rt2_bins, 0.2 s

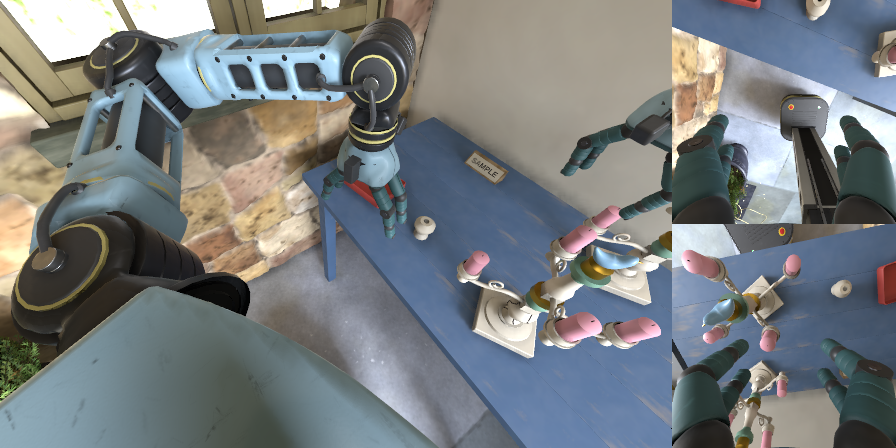R 568 -102 1147, 0 0 -100, 47 88 0, 74, tips 19 -44 131, 19 46 131, -19 46 131, -19 -46 131. L 367 187 1079, 0 0 -100, 0 -100 0, 112, tips 19 66 131, 19 -66 131, -19 -66 131, -19 66 131. Base. Camera 112 46 1421, 46 36 -81, 61 -79 0

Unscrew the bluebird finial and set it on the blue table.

0 127 125 131 129 129 59 118 128 129 128 128 124 128 128 124 128 128 132 128 128 128 128 128 128 128 0 128 128 128 128 128 128 128 128 128 128 128 128 128 128 128
